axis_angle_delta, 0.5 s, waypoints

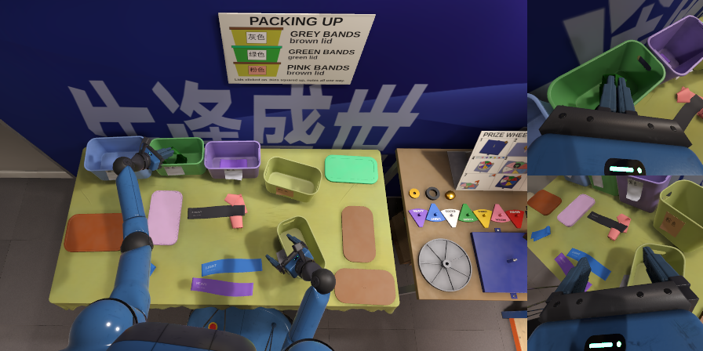R 407 -119 995, 45 64 -62, 82 -58 0, 94. L 732 402 920, 66 -43 -62, -54 -84 0, 6. Base. Camera 166 -104 2247, 37 7 -93, 18 -98 0

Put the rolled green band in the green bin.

left position: 0.0 0.0 0.0; rotation: -0.09 0.21 -0.97 0.1; gripper: 5.0
base: 0.0 0.0 0.0
